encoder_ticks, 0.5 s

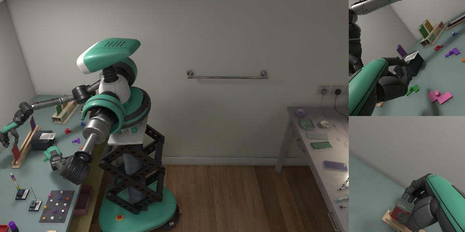R joints 60 -1 -52 69 27 -64 45, 603 144 152, -2 30 -95, 98 21 5, 28, tips 15 25 124, 21 68 125, 4 68 125, -13 69 122, -27 71 109. L joints 61 83 -100 126 48 9 7, 369 146 74, 29 -41 -87, -50 71 -50, 0, tips 33 -78 94, 29 -110 121, 5 -40 64, -10 -37 58, -22 -37 54. Torso joints 255. Base. Camera -348 1343 1322, 4 -79 -61, -100 -5 0
2734,2031,1451,2831,2358,1322,2566,28,15,25,124,21,68,125,4,68,125,-13,69,122,-27,71,109,2745,2989,906,3477,2597,2152,2129,0,33,-78,94,29,-110,121,5,-40,64,-10,-37,58,-22,-37,54,255,0,0,2048

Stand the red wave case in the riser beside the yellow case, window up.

2704,2026,1440,2795,2336,1379,2564,28,16,26,124,21,68,125,4,68,125,-13,68,122,-28,71,109,2745,2989,907,3477,2598,2152,2128,0,33,-78,95,29,-109,122,5,-40,64,-10,-37,58,-22,-37,55,255,0,0,2048
